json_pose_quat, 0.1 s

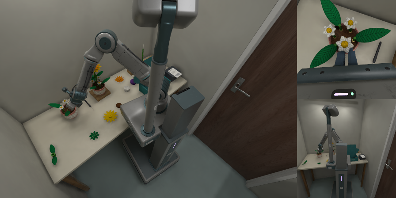R 366 489 126, 42 34 -84, 61 -79 -1, 7. Base. Camera -379 415 1019, 48 -38 -79, -54 -84 8
{"arm": {"position": [0.366, 0.489, 0.126], "rotation": [0.097, -0.909, -0.308, -0.264], "gripper": 0.007}, "base": [0.000, 0.000, 0.000]}

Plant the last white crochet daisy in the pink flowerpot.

{"arm": {"position": [0.368, 0.491, 0.124], "gripper": 0.004}}
